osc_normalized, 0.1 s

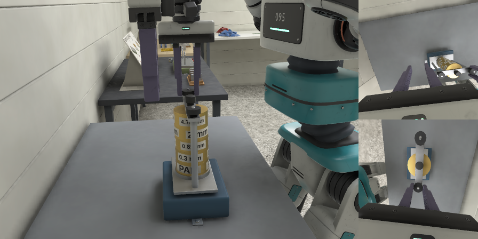R 413 45 260, 0 0 -100, 96 -28 0, 30. L 534 269 327, 0 0 -100, -18 -98 0, 44. Base. Camera 612 837 473, -20 -92 -34, -97 23 -4

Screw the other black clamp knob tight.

[0.000, 0.003, 0.000, 0.000, 0.000, -0.004, 0.37, 0.000, 0.000, 0.000, 0.000, 0.000, 0.000, 0.31, 0.000, 0.000, 0.000]
